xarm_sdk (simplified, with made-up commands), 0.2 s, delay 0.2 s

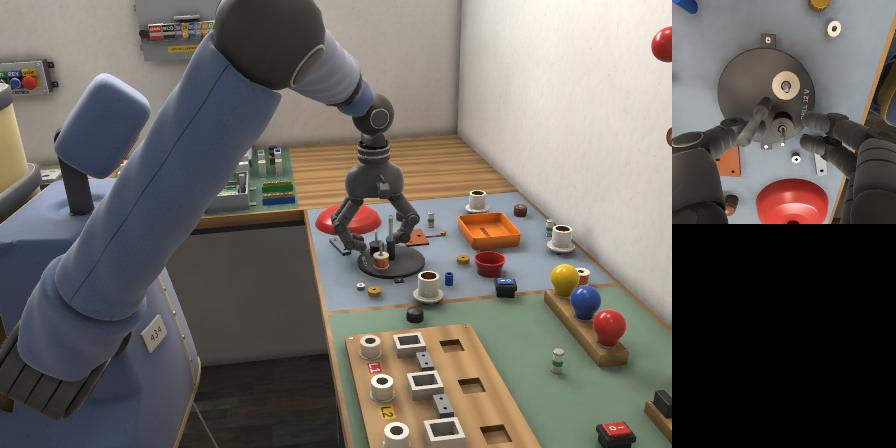R 549 151 29, 0 -1 -100, -99 -13 0, 41, tips 0 -32 159, 15 31 160, -15 31 160. Base. Camera 509 -975 571, -3 92 -40, 100 1 -4
arm.set_servo_cartesian([548.8, 150.6, 29.1, 179.9, -0.4, -82.3])
arm.set_gripper_position(227)
arm.move_thumb(0.0, -32.3, 158.6)
arm.move_index(15.2, 30.7, 160.2)
arm.move_middle(-15.2, 30.8, 159.8)
base.move(0.0, 0.0, 0.0)

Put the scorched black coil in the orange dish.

arm.set_servo_cartesian([548.9, 150.5, 26.4, 179.9, -0.3, -82.3])
arm.set_gripper_position(196)
arm.move_thumb(0.0, -26.4, 158.6)
arm.move_index(15.2, 26.7, 160.2)
arm.move_middle(-15.2, 26.8, 159.8)
